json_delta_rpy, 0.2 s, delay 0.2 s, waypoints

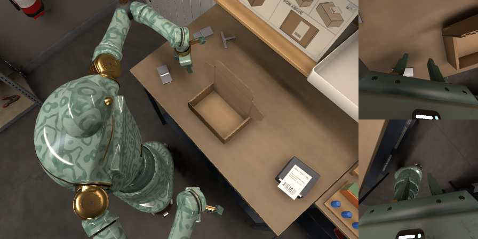R 388 -243 150, -2 0 -100, 0 -100 0, 45. L 377 366 127, 10 0 -99, 10 -100 1, 50. Base. Camera 457 -303 1225, -11 35 -93, 99 -1 -12

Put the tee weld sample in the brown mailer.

{"right": {"position": {"x": -0.1, "y": -0.2, "z": 0.1}, "rotation": {"roll": 0.0, "pitch": -0.7, "yaw": -0.2}}, "left": {"position": {"x": 28.7, "y": 93.6, "z": -18.7}, "rotation": {"roll": -0.1, "pitch": -0.2, "yaw": -0.5}}}
